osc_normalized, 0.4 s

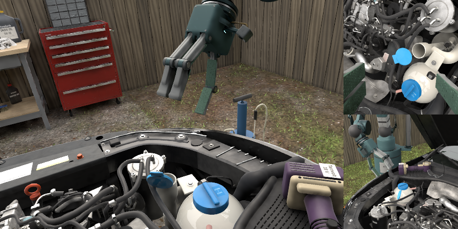R 705 103 1025, 22 59 -78, -28 -73 -63, 123. Camera 534 612 1265, 34 -82 -45, -94 -34 -10

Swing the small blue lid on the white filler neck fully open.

[-0.010, -0.029, 0.031, 0.000, 0.006, 0.002, -0.99]
